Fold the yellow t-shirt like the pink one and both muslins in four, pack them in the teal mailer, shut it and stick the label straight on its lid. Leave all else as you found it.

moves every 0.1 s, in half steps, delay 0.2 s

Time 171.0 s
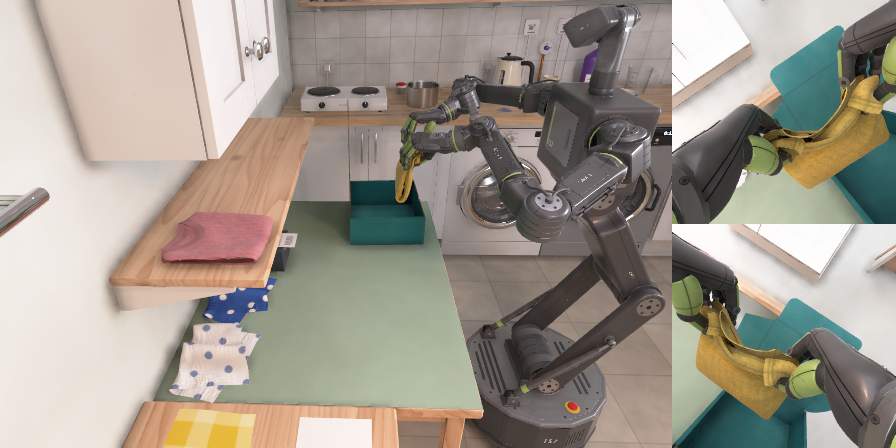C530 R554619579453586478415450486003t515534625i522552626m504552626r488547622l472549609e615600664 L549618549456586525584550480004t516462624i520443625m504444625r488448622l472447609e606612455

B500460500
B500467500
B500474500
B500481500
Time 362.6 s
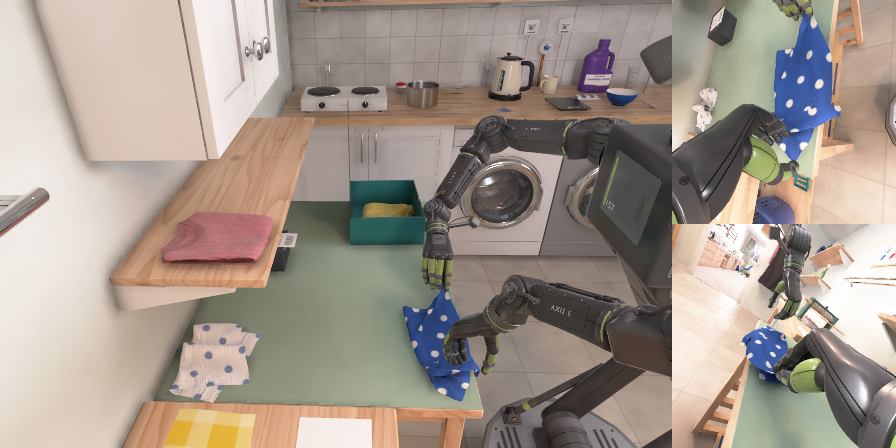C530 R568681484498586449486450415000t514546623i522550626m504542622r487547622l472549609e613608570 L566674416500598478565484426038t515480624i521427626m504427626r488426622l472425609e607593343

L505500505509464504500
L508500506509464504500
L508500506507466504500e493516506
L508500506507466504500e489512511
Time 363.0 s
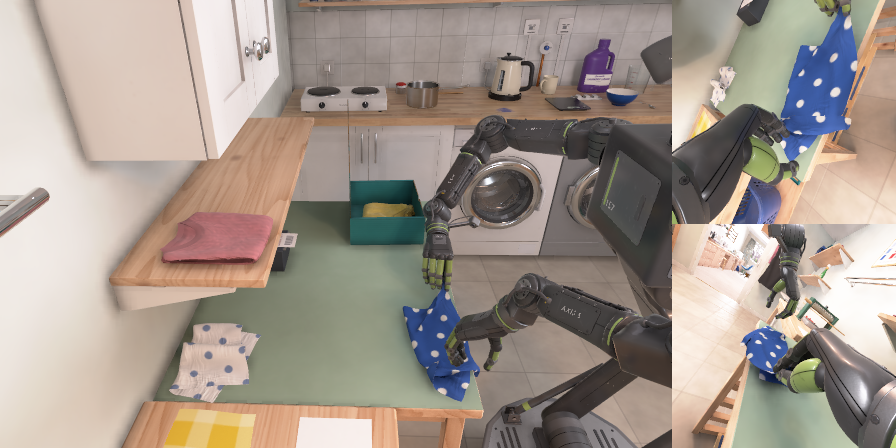C530 R568681484498586449486450415000t514546623i522550626m504542622r487547622l472549609e613608570 L567674417501599485583491445038t515480624i521427626m504427626r488426622l472425609e608597342

L508500506509464504500
L508498506509464504500
L507502504509466504500
L508502506509466504500
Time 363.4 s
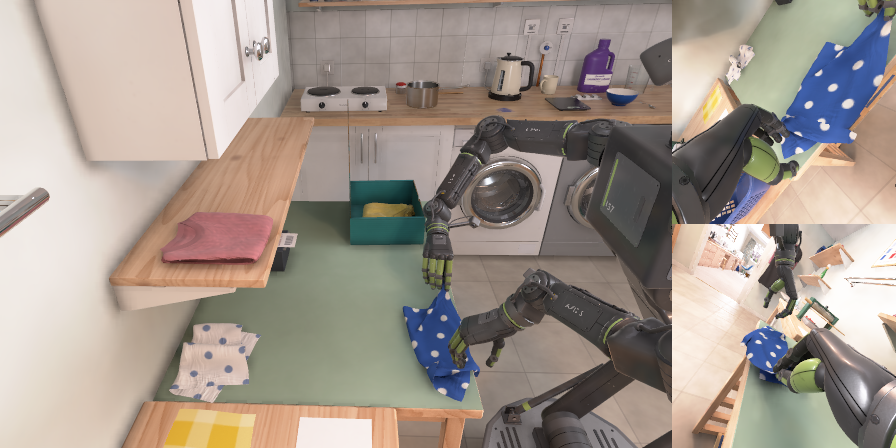C530 R568681484498586449486450415000t514546623i522550626m504542622r487547622l472549609e614608571 L569675419501600492595497468038t515480624i521427626m504427626r488426622l472425609e607601343

L508500506507466502500
L505498503504480501500
hold
hold
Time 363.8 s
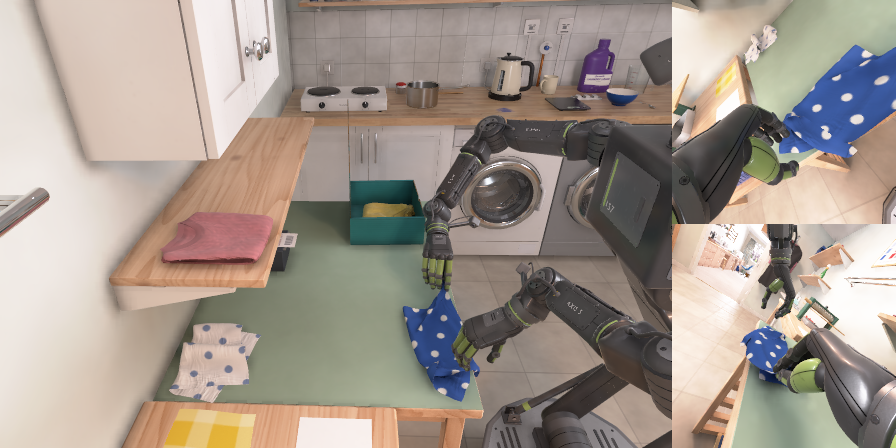C530 R568681484498586449486450415000t514546623i522550626m504542622r487547622l472549609e614608571 L570675420500600499600500493038t515480624i521427626m504427626r488426622l472425609e605606345

L502498499500500500500
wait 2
R491482498504502499500 L499498498500504500500
R480466495506504498500 L497496495500508500500
R475460490508504498500 L495494491500510500500
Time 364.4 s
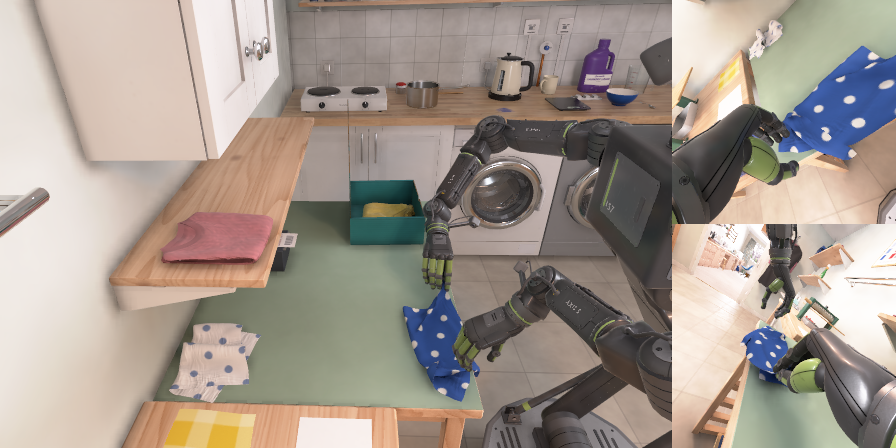C530 R568681484498586449486450415000t514546623i522550626m504542622r487547622l472549609e614608571 L570675420500600500600500496038t515480624i521427626m504427626r488426622l472425609e605606345

R475462490508504498500 L495494491500512500500
R473460493508506498500 L496494493500512500500
R474462495508506498500 L495496495501510502500
R471468493508506498500 L495496495501510502500e505486495
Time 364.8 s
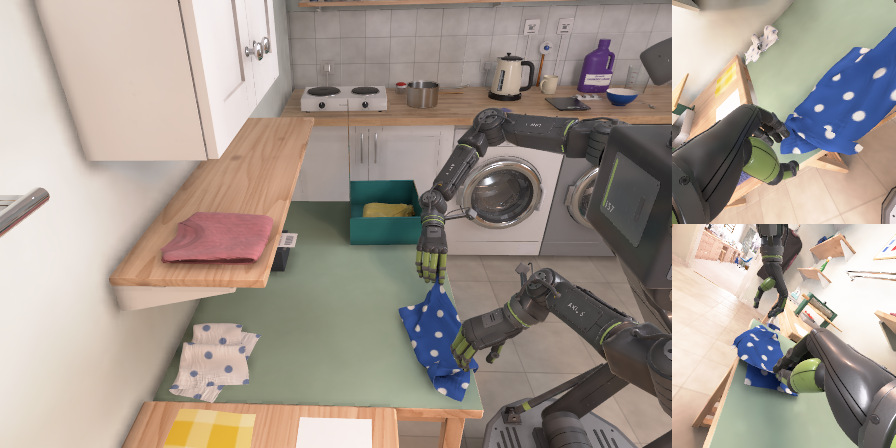C530 R562674483498589454483454413000t514546623i522550626m504542622r487547622l472549609e610601569 L569675419500600500599500489038t515480624i521427626m504427626r488426622l472425609e607604343

R467476492507508496500 L494496493500510500500
R462482492505508497500 L494496493500508500500
R459488493507510496500 L494496493500508500500
R458490491507510496500 L494496493500510500500
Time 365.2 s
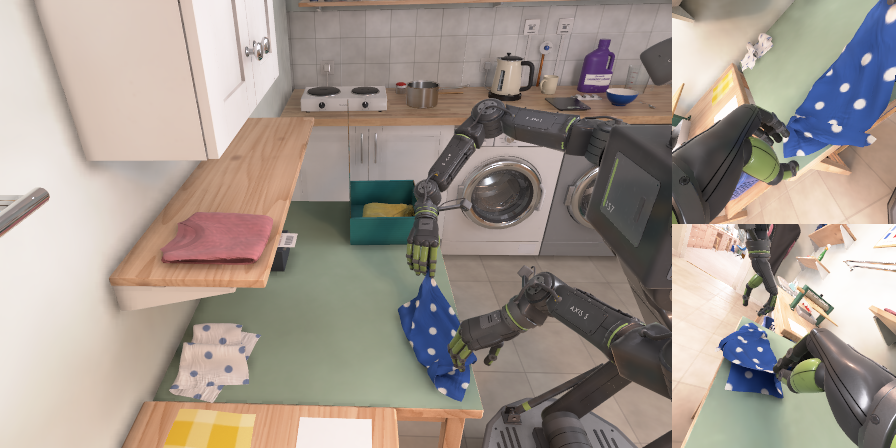C530 R556668481498591459477460411000t514546623i522550626m504542622r487547622l472549609e607594565 L567674418500600500598500481038t515480624i521427626m504427626r488426622l472425609e609602341

R458490491507510496500 L494496491500510500500
R460492490507512496500 L494498493500508500500
R458492491507512496500 L495498495500508500500
R459496493507510496500 L495498495500508500500
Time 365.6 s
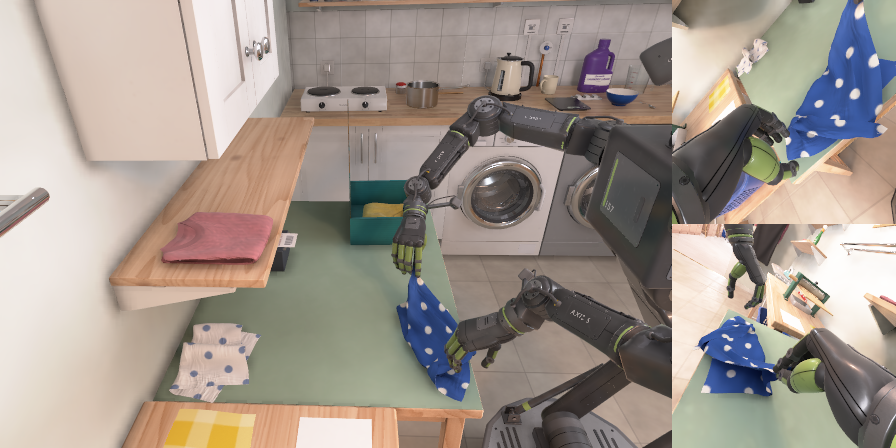C530 R546666480499594465470466411000t514546623i522550626m504542622r487547622l472549609e602590559 L565674416500600500597500474038t515480624i521427626m504427626r488426622l472425609e611601340

R461502492507510496500 L495498495500508500500
R465512493508512498500 L495498495500508500500
R467520494508514498500 L495500497500508500500
R467524494505514497500 L496502499500506500500
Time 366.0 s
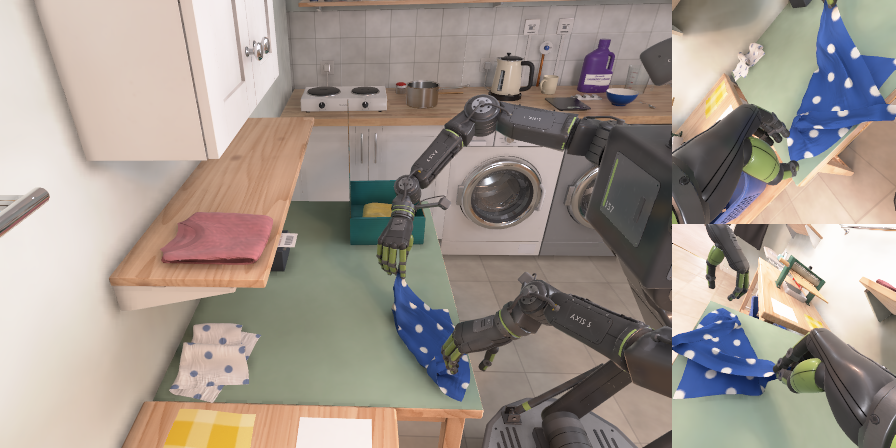C530 R537666478499595470462472412000t514546623i522551626m504542622r487547622l472549609e597588551 L564674415500600500595500469038t515480624i521427626m504427626r488426622l472425609e612600339

R465524495505514497500 L496502499500506500500
R467526494508514498500 L496500499500508500500
R467524494508514498500 L495500497501508502500
R467524494507514496500 L495502497501506502500
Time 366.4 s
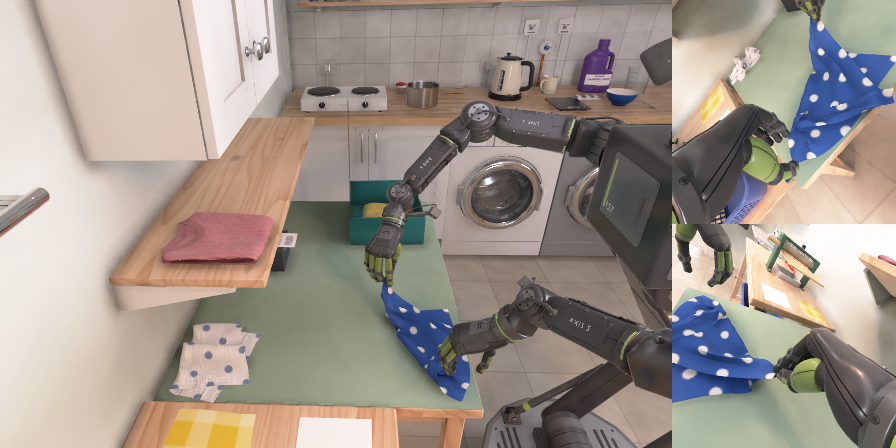C530 R529672477499597475452478415000t514547623i522551626m504542622r487547622l472549609e593590544 L562674414500600500593500464038t515480624i521427626m504427626r488426622l472425609e612599338

R468524496507512496500e486530464 L496502499500506500500
R470524496506512498500e490538470 L496502499500508500500
R472528497506510498500e492542469 L494504502500510500500
R479534499504506499500 L492510500500512500500
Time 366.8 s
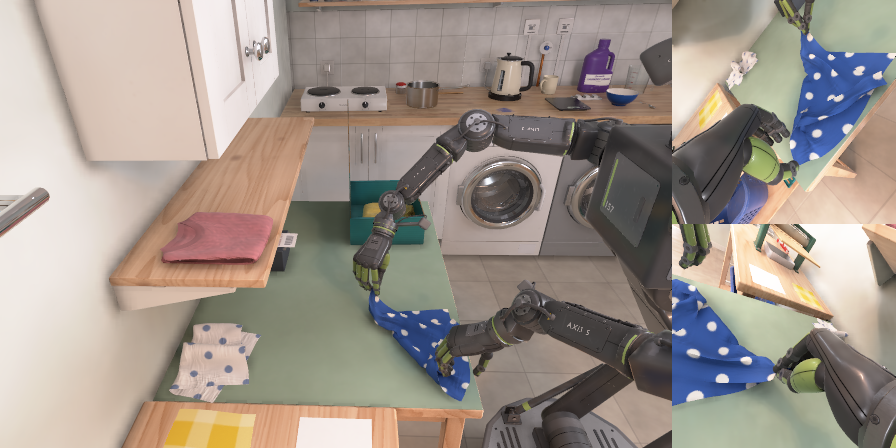C530 R521677476500598481444484419000t514547623i522551626m504542622r487547622l472549609e589594535 L560675414500600500591500459038t515480624i521427626m504427626r488426622l472425609e613599338

R487538499 L492514502500512500500
R494522500 L494506502500508500500
hold
hold
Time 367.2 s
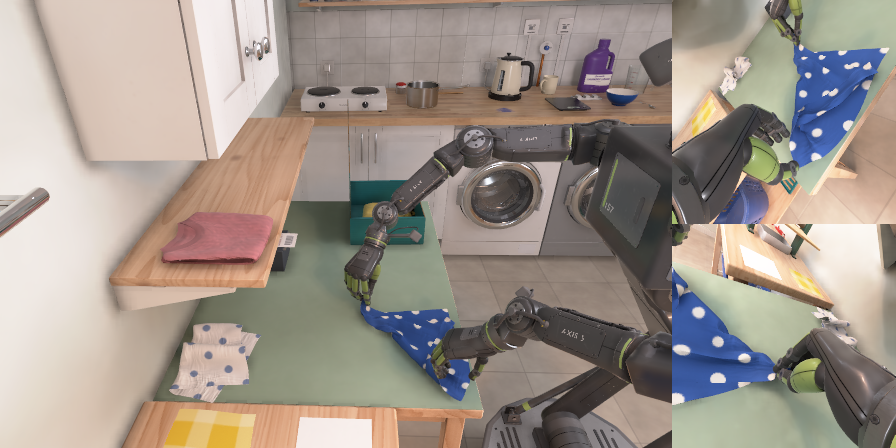C530 R516685475500599483440487421000t514547623i522551626m504542622r487547622l472549609e588603530 L558677414500600500587500451038t515480624i521427626m504427626r488426622l472425609e612599338

hold
L502498501
hold
R503498503
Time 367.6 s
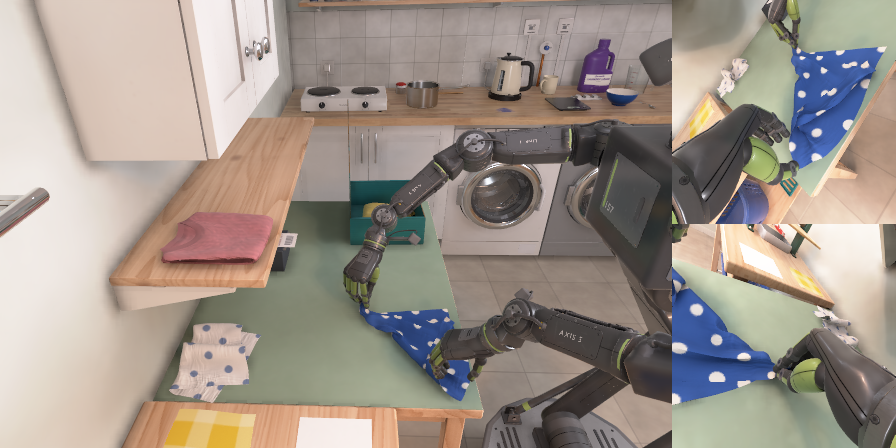C530 R515686475500599483440487421000t514547623i522551626m504542622r487547622l472549609e588604529 L558678414500600500587500450038t515480624i521427626m504427626r488426622l472425609e612599339

R503496503 L501498504
hold
hold
hold
R502498501t502513493i498495498m500508501r501508500l499507500
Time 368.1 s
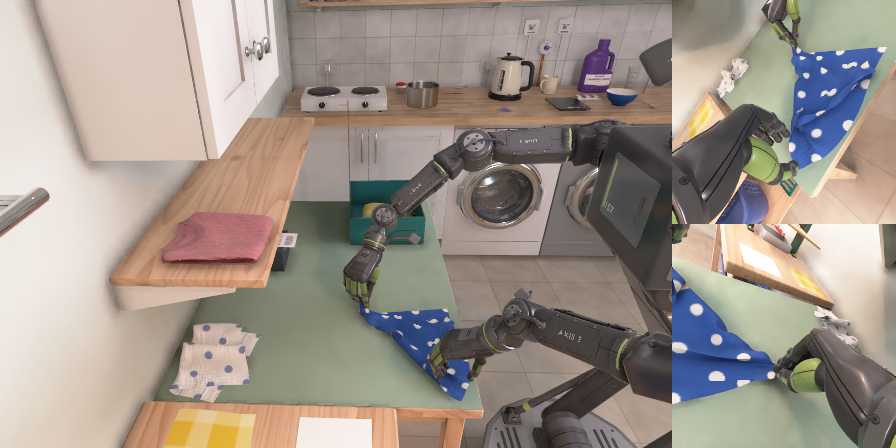C530 R515686475500599483440486421000t514547623i522551626m504542622r487547622l472549609e588604529 L558678414500600500587500450038t515480624i521427626m504427626r488426622l472425609e612599339

Rt498481502i498507502l499508501
Ri498507501m500508500r501508500l498511502
Rt497478502i499507501m501508500r501508500l498513502
Rt495477500i499507501m500509501r501507499l499512501
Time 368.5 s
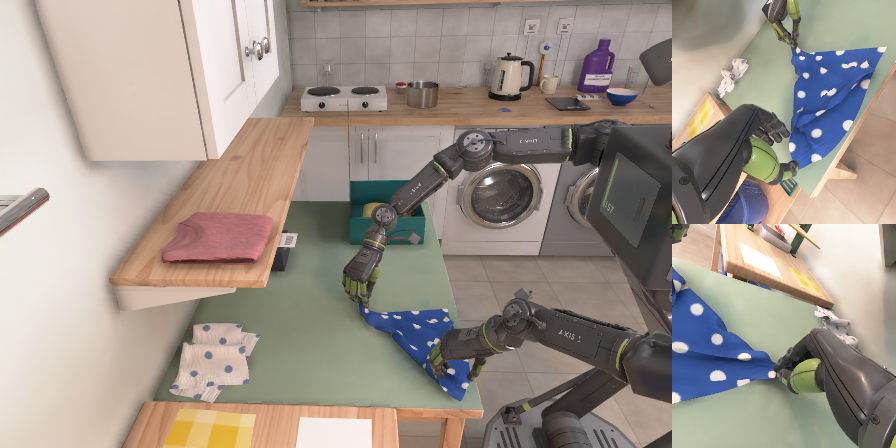C530 R515686475500599483440487421000t514547622i521553626m504545621r488552622l471555609e588604529 L558678414500600500587500450038t515480624i521427626m504427626r488426622l472425609e612599339

Rm500511502r500508499l501511500
Rm500512503r500509500l502511499
Rt499496500i500507501m500511502r499511501l502511498
Ri500507501r499511501l502510498
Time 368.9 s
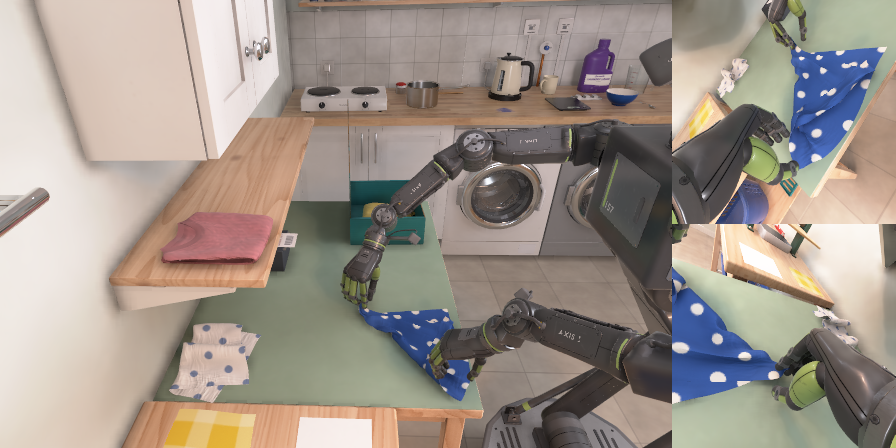C530 R515686475500599483440487421024t510518624i520558627m504557623r489562621l470570611e588604529 L558678414500600500587500450038t515480624i521427626m504427626r488426622l472425609e612599339

Ri501507501m500503501r499511500l501506499
Ri501507501r500509500
Ri500507501
Ri500508501r500502500
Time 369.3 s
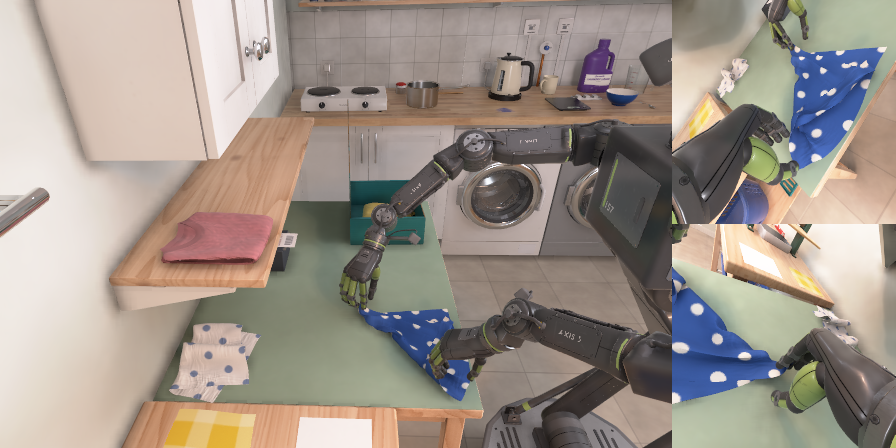C530 R515686475500599483440487421035t509514624i520561628m504567625r488576622l472582609e588604529 L558678414500600500587500450038t515480624i521427626m504427626r488426622l472425609e612599339

Ri500507501
Ri500507501
Ri500507500
Ri500507500
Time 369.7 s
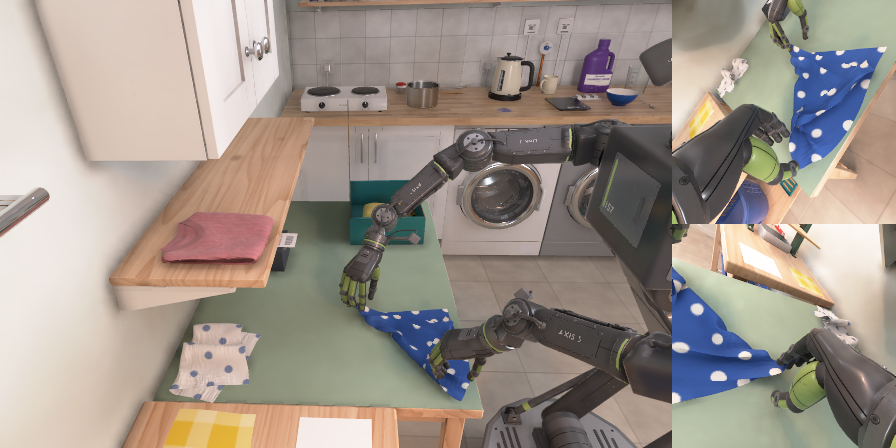C530 R515686475500599483440487421039t509514624i520568629m504568625r488581622l472583609e588604529 L558678414500600500587500450038t515480624i521427626m504427626r488426622l472425609e612599339

Ri500508500
Rt499494500i501508500m500492501r500489500l500491501
Ri501508500m500485494r498490501l499485501
Ri501508500m500485493r499485497l499485500
Ri500507499m501486492r500485496l500485499
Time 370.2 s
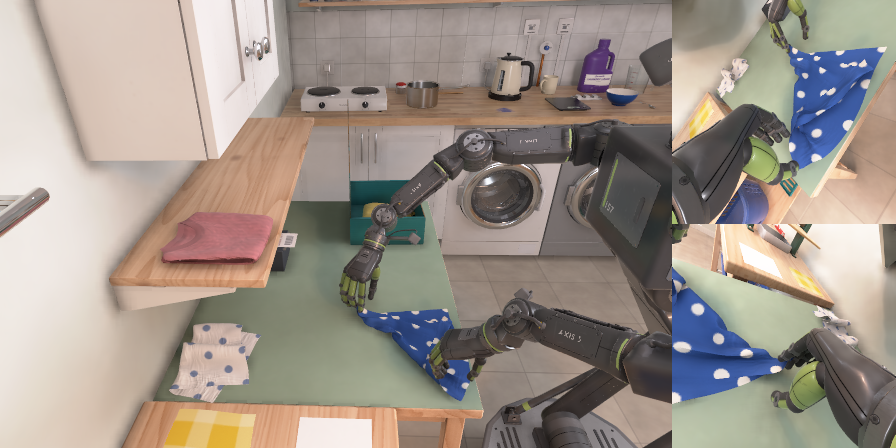C530 R515686475500599483440487421043t509513624i520575629m504566626r488578622l472581610e588604529 L558678414500600500587500450038t515480624i521427626m504427626r488426622l472425609e612599339

Ri500507499m501487491r501485495l502486498
Ri500507499m501489491r502486494l504487497
Rm500493493r502487493l505488496
Ri501508499m500496494r502487492l505490495
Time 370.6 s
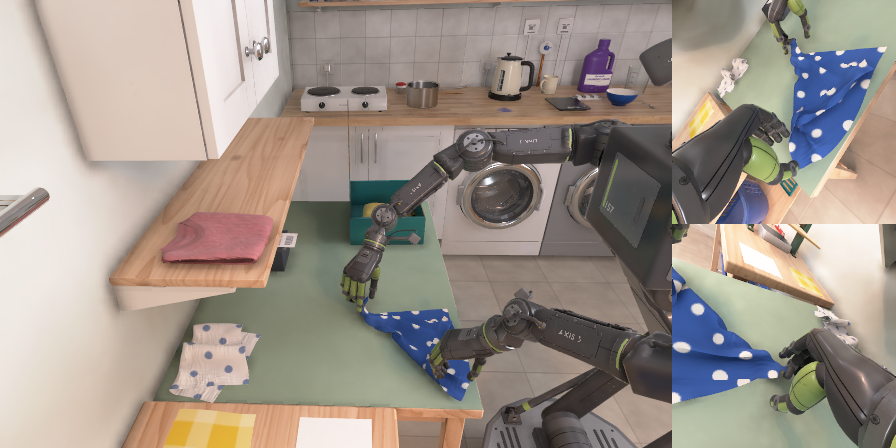C530 R515686475500599483440487421041t508508624i521581629m505546616r487558618l472560609e588604529 L558678414500600500587500450038t515480624i521427626m504427626r488426622l472425609e612599339

Ri501507499m500498495r502488491l503493496
Ri501507499r501491492l502495496
Ri500507499r501495493l501497497
Ri500507499l502497497
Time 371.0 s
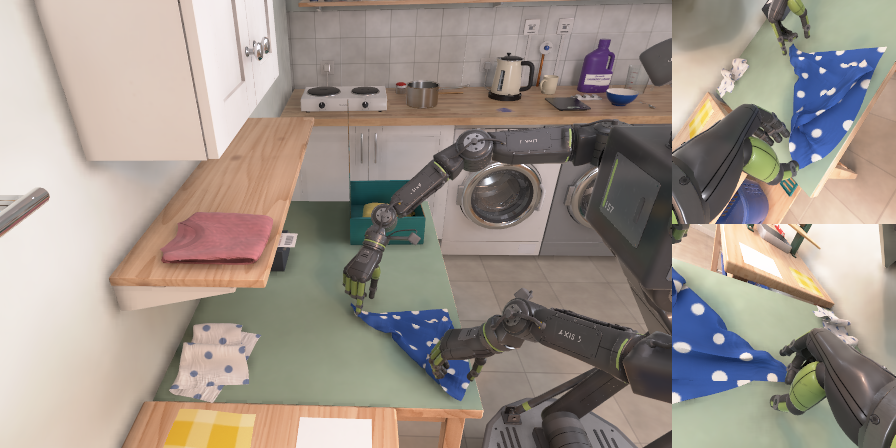C530 R515686475500599483440487421040t508508624i521587629m505538606r489541608l478546604e588604529 L558678414500600500587500450038t515480624i521427626m504427626r488426622l472425609e612599339

Ri500507498l502498497
Ri500507498l501498497
Rl501498497e503514503
Ri501507498l502498496e507522511
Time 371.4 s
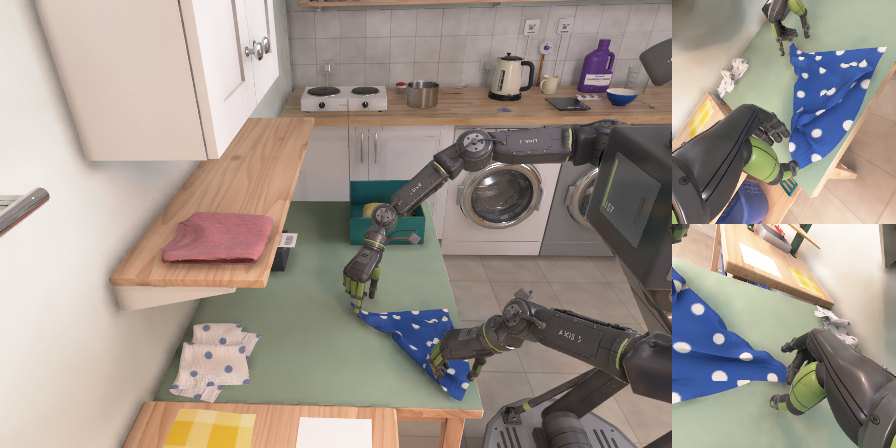C530 R515686475500599483440487421043t508508624i521594628m505538605r490536601l479542600e588604529 L558678414500600500587500450038t515480624i521427626m504427626r488426622l472425609e612599339

R503498505e508524512
Rl502499497e507526511
R503498503e506524507
R503500503500502500500i500505499l501500499e508526508
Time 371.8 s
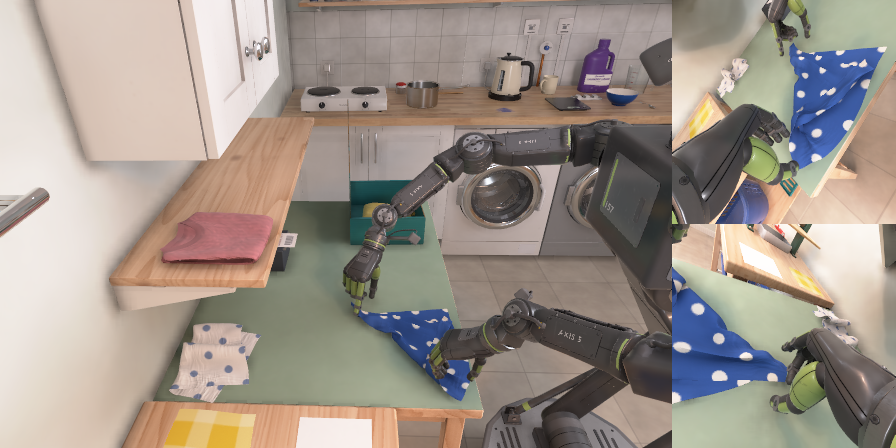C530 R515686475500599483440487421044t508508624i522596627m505538605r490536601l479539595e589607532 L558678414500600500587500450038t515480624i521427626m504427626r488426622l472425609e612599339

Re508530506
Re507530504
R503498503i500501500e509530504
Re508532500
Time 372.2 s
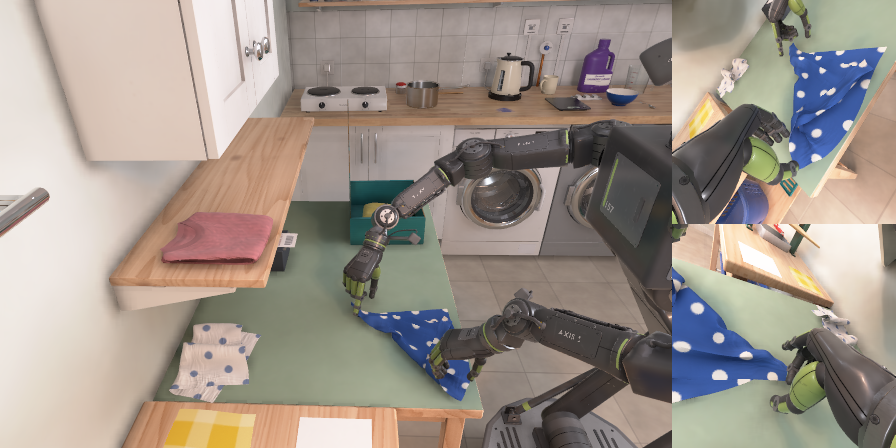C530 R515686475499599483439486422046t508508624i522599626m505538605r490536601l480539594e591612534 L558678414500600500587500450038t515480624i521427626m504427626r488426622l472425609e612599339

Ri500499500e507534496
R503500503500500500500i500498500e509532495 L502498501
Ri500497500e509532494
Ri500495501e510532491
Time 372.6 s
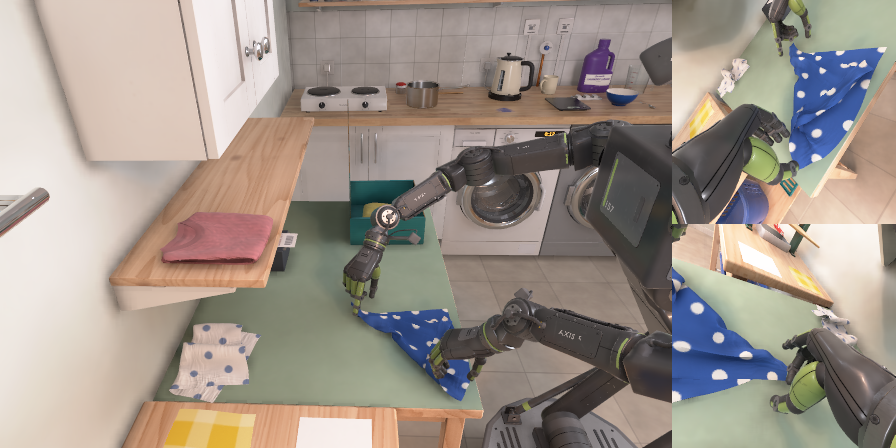C530 R515686475499599483439486422046t508508624i522599626m505538605r490536601l480539594e593618535 L558678414500600500587500450038t515480624i521427626m504427626r488426622l472425609e612599339

R504498501i499493501e509534489
Re509534487
R504500501e508534483
Ri500497500e507532479
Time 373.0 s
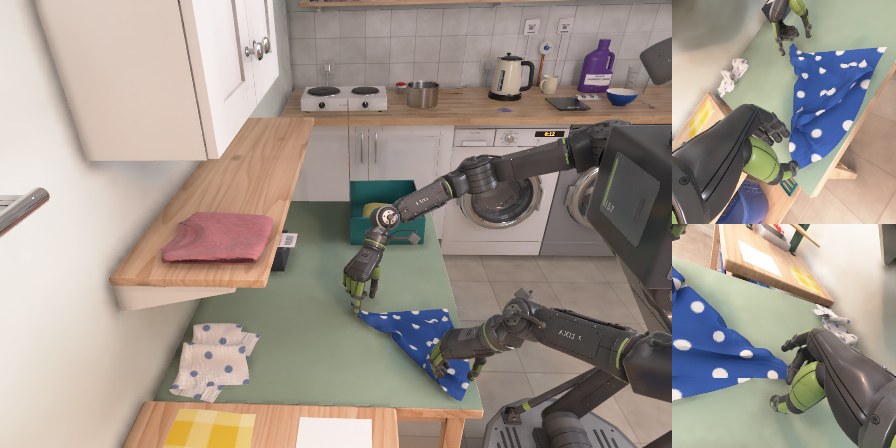C530 R515686475499599483439486422043t508508624i522593627m505538605r490536601l480539594e595625535 L558678414500600500587500450038t515480624i521427626m504427626r488426622l472425609e612599339

R504500501e508530477
Ri500497499e508528475 L502498501
R504498501500500500500i500497499e506526476
R506494500501500498500t507506501i500503499m499521515r498521515l495522513e506522478 Lt500501500i500499500m500499500r500499500l500499500
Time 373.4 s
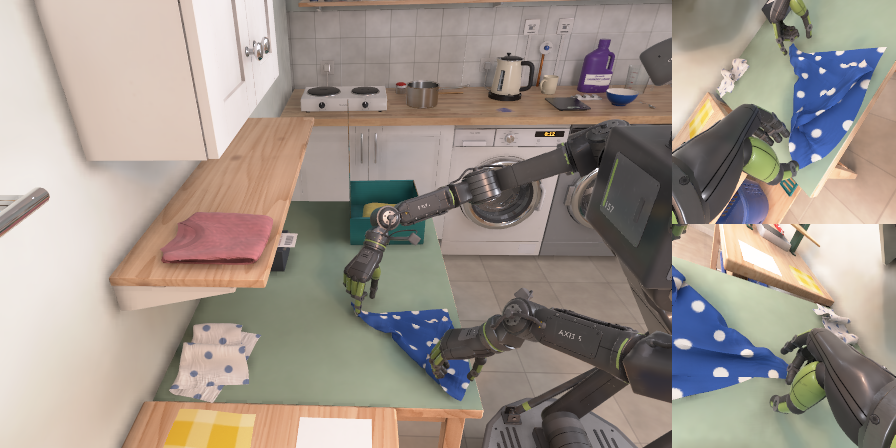C530 R515686475499599483439486422040t508508624i521589627m505538605r490536601l480539594e598632532 L558678414500600500587500450038t515480624i521427626m504427626r488426622l472425609e612599339

R509472502502504499500t507511501i500494499m499536520r497539520l493538515e507516494 L502496501
R515454502504510499500t505510500i500493499e510508514
R524454504506516498500t502502499i500491499e514508529
R536468503506520498500t501503500i500495500m500505501r500505501l500504500 L503500503
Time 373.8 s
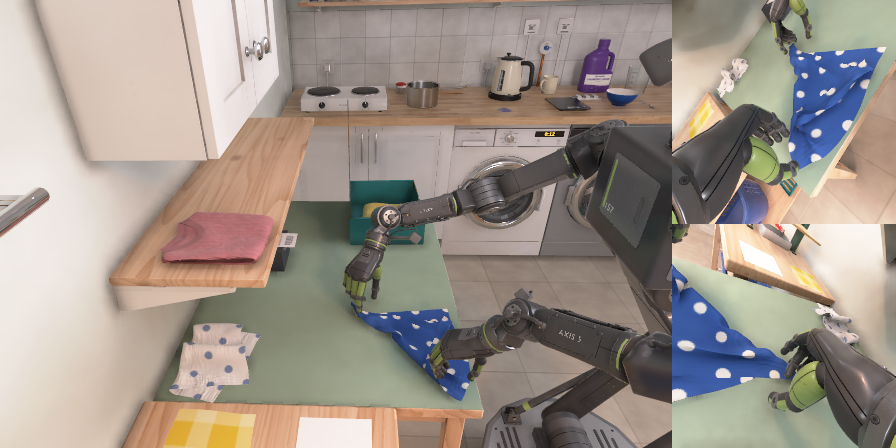C530 R516684475499599484438487422044t513513625i521586626m504558620r488556616l474560607e600638529 L558678414500600500587500450039t515480624i521426626m504426626r488426622l473424609e612599339

R547480498505524497500t500502500i500495500e530528525 L503500505
R554486492505526497500t500504500i500499500e545560482 L502500506
R556490493505528497500t500501500i500497500e560592424 L501500504
R557494497505530497500i500498500e566592391 L503500503
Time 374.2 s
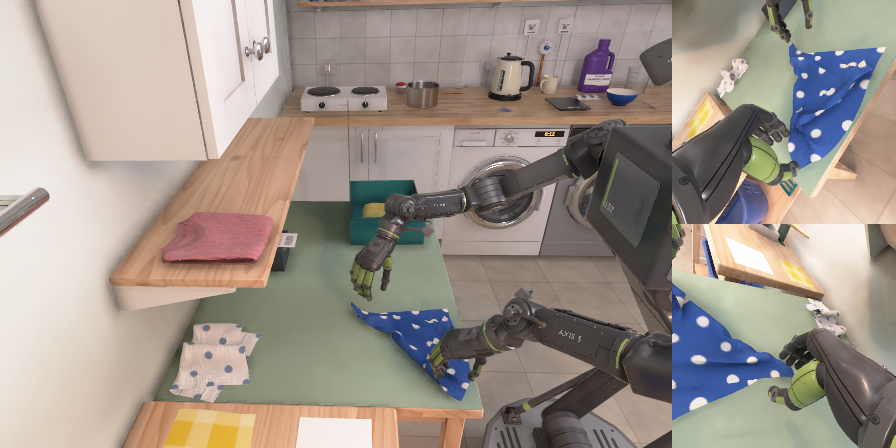C530 R523677475499599488427491432042t515519624i521577625m504574625r488575621l472577609e605642536 L558678414500600500587500450039t515480624i521426626m504426626r488426622l473424609e612599339

R556496501507532494500e563570388 L503500503500498500500
R552496502507528494500e551546405 L502502506
R532498504503516497500e529522447 L502502506
L502502506
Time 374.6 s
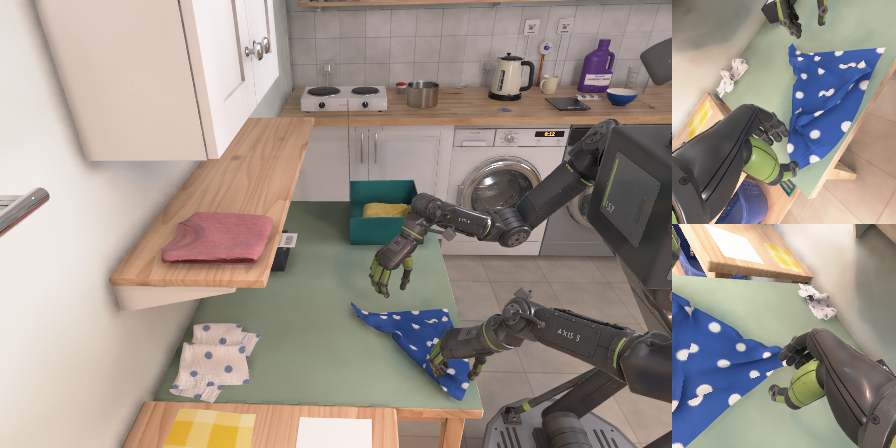C530 R534674475498600492414494450039t515520624i521574625m504574625r488575621l473577609e619660517 L558678415500600500587500450039t515480624i521426626m504426626r488426622l473424609e611600339

hold
hold
hold
hold
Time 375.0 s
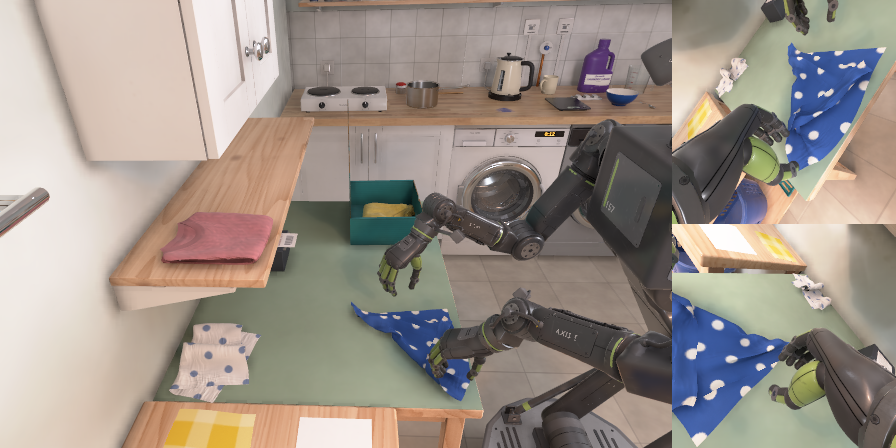C530 R538674475499600493410496457039t515520624i521574625m504574625r488575621l473577609e623663510 L558679416500600500587500451039t515480624i521426626m504426626r488426622l473424609e610600340

R504498499
hold
hold
R502498501
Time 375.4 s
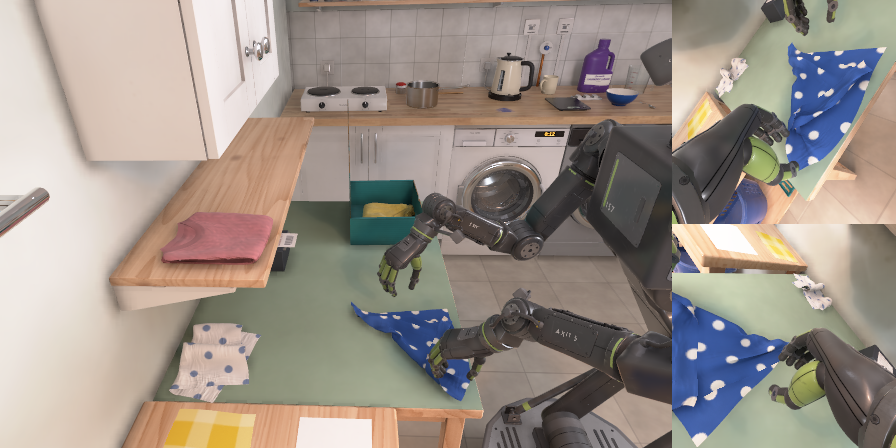C530 R538674475499600493410496456039t515520624i521574625m504574625r488575621l473577609e623662510 L558679416500600500587500451039t515480624i521426626m504426626r488426622l473424609e610600340

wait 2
R503478497499494513500
R502458493499486527500
R500450492499484534500
R500452494501484533500
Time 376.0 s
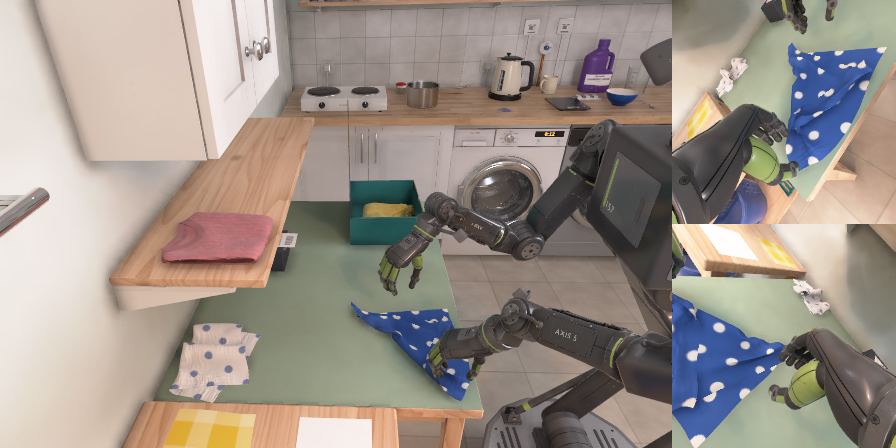C530 R538671474493599493412490453039t515520624i521574625m504574625r488575621l473577609e624663510 L558679416500600500587500451039t515480624i521426626m504426626r488426622l473424609e610600340

R500452492501484533500
R498452492499484534500
R498458492499488534500
R495464491501492535500
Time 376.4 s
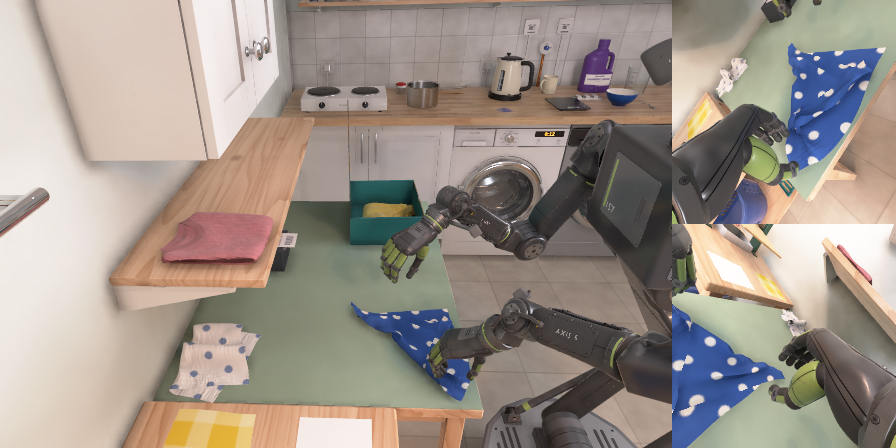C530 R537661472469595491424469443039t515520624i521574625m504574625r488575621l473577609e627665513 L558679416500600500587500451039t515480624i521426626m504426626r488426622l473424609e610600340

R495468489502494537500
R495470489502494537500
R494472491502494537500
R494472491502496537500e516506514
